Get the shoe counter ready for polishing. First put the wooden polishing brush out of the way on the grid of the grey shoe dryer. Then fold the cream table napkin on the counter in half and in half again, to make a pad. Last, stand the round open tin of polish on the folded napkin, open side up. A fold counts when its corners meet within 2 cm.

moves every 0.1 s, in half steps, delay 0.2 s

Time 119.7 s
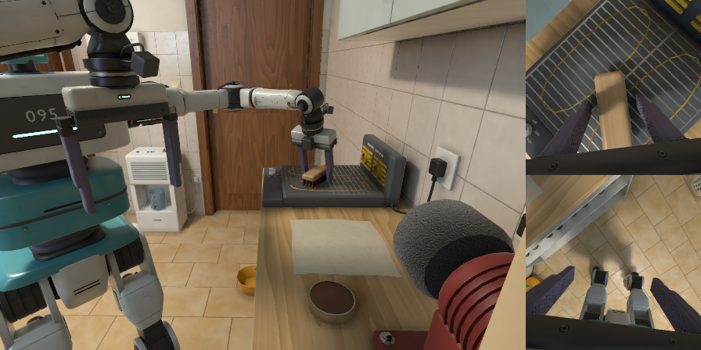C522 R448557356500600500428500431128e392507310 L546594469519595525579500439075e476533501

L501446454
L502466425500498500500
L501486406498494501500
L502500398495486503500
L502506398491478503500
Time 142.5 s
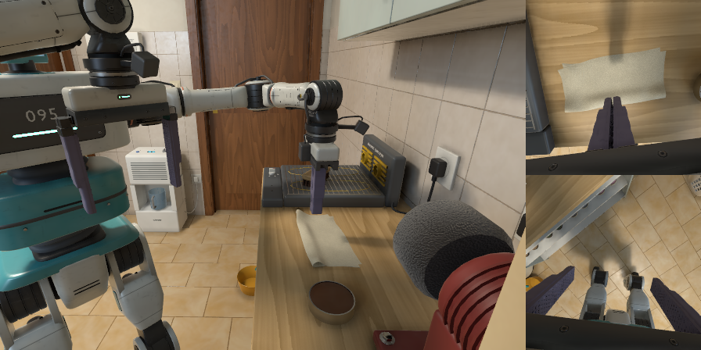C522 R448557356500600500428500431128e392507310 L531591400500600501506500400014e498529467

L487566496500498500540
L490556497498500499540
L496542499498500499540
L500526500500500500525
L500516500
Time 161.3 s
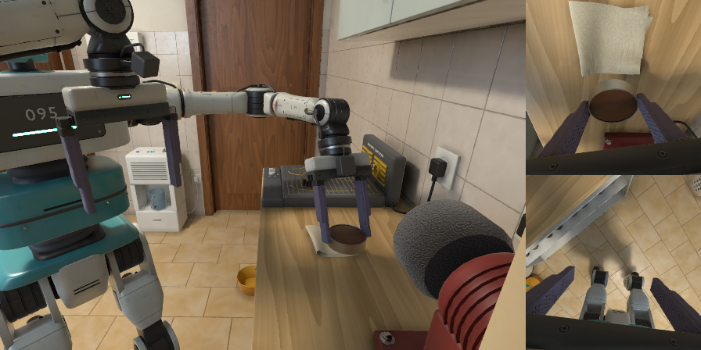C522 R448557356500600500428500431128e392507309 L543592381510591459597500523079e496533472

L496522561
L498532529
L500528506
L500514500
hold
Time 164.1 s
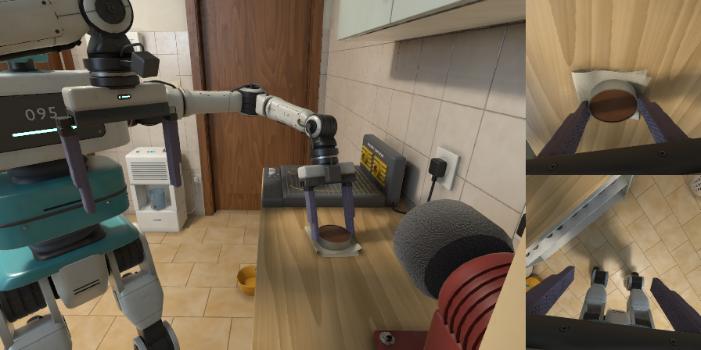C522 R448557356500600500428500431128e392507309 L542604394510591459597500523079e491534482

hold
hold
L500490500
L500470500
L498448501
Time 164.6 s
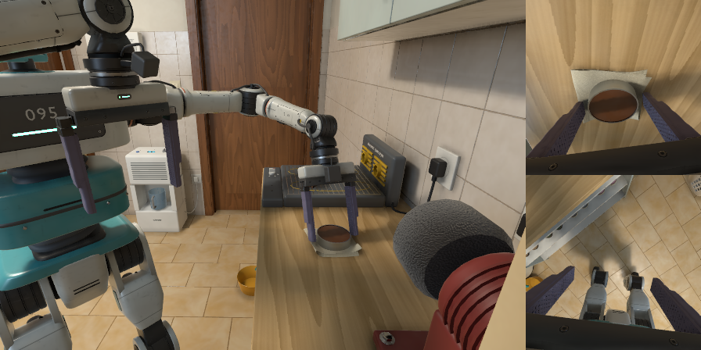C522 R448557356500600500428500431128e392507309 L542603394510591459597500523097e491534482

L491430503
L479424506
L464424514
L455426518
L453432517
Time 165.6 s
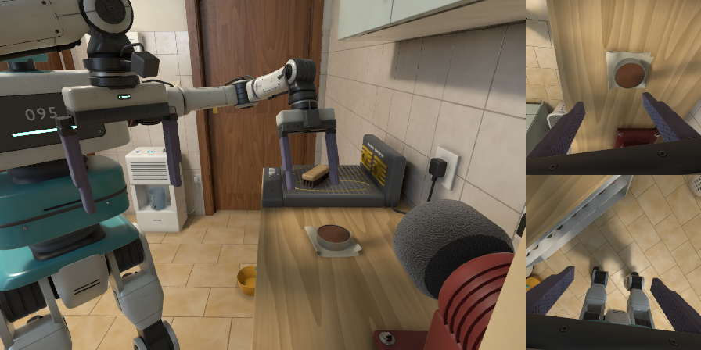C522 R448557356500600500428500431128e392507309 L529572400510591459597499523097e485530490

hold
hold
hold
hold
hold
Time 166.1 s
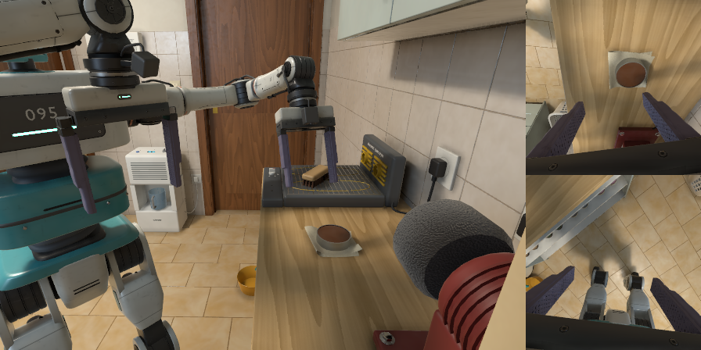C522 R448557356500600500428500431128e392507309 L529571400510591459597500523097e486530490

hold
hold
hold
hold
hold
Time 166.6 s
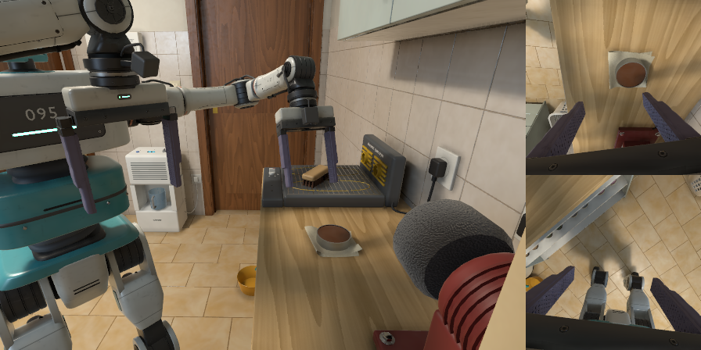C522 R448557356500600500428500431128e392507309 L529571400510591459597500523097e486530490

done
